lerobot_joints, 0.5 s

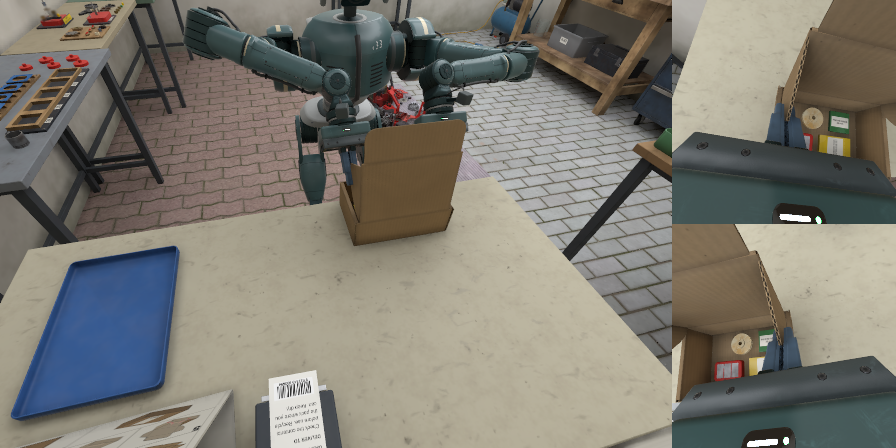R joints 124 33 -119 112 -112 60 83, 544 -111 151, 69 4 -73, 7 -100 1, 2. L joints 99 38 -89 113 -122 82 75, 541 115 152, 69 -2 -73, -4 -100 -1, 2. Torso joints 253. Base. Camera 1097 -268 618, -67 15 -73, 21 98 1
{"right_j1.pos": 124.5, "right_j2.pos": 32.6, "right_j3.pos": -118.6, "right_j4.pos": 112.2, "right_j5.pos": -111.5, "right_j6.pos": 60.5, "right_j7.pos": 83.4, "right_grip.pos": 2, "left_j1.pos": 99.3, "left_j2.pos": 37.8, "left_j3.pos": -88.5, "left_j4.pos": 112.7, "left_j5.pos": -122.1, "left_j6.pos": 81.8, "left_j7.pos": 74.6, "left_grip.pos": 2, "t1.pos": 253.0, "forward.pos": 0.0, "left.pos": 0.0, "turn_left.pos": 0.0}

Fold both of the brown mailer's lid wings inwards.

{"right_j1.pos": 118.6, "right_j2.pos": 25.2, "right_j3.pos": -126.8, "right_j4.pos": 125.3, "right_j5.pos": -148.4, "right_j6.pos": 77.8, "right_j7.pos": 123.8, "right_grip.pos": 0, "left_j1.pos": 93.8, "left_j2.pos": 34.1, "left_j3.pos": -100.8, "left_j4.pos": 125.5, "left_j5.pos": -157.1, "left_j6.pos": 91.6, "left_j7.pos": 103.3, "left_grip.pos": 0, "t1.pos": 255.0, "forward.pos": 0.2, "left.pos": -0.1, "turn_left.pos": 0.0}
